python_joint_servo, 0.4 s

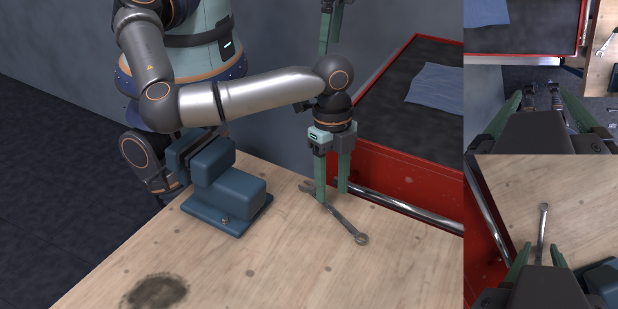R joints 71 47 -62 86 -114 97 -113, 533 -312 48, 16 -9 -98, -55 -84 -1, 40. L joints 109 8 -84 82 -72 100 -103, 411 -13 206, 0 0 -100, 0 -100 0, 80. Torso joints 354. Camera 656 -945 597, -38 71 -60, 88 47 0
right.servo_j([1.233, 0.813, -1.090, 1.502, -1.991, 1.701, -1.981])
right.gripper.move(0.040)
left.servo_j([1.898, 0.144, -1.474, 1.439, -1.263, 1.749, -1.801])
left.gripper.move(0.080)
torso.move(0.354)

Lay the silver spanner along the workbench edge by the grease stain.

right.servo_j([1.216, 0.810, -1.096, 1.487, -2.000, 1.679, -1.984])
